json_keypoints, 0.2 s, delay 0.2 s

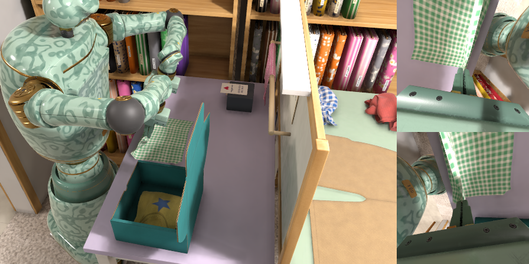R 343 -46 109, -25 -3 -97, 97 2 -25, 2. L 336 148 110, -25 -3 -97, -97 -3 25, 3. Base. Camera 675 -936 944, -12 74 -66, 99 17 0
{"right": {"points": [372.1, -42.5, 225.0, 331.9, -46.2, 111.4, 353.2, -45.7, 106.0]}, "left": {"points": [366.1, 151.6, 226.2, 325.5, 147.5, 112.8, 347.5, 148.2, 107.1]}, "base": [0.0, 0.0, 0.000]}

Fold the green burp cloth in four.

{"right": {"points": [392.6, -42.4, 219.0, 352.6, -46.5, 105.3, 375.7, -45.9, 99.6]}, "left": {"points": [387.3, 151.6, 220.6, 347.6, 147.8, 106.8, 371.5, 148.5, 101.1]}}
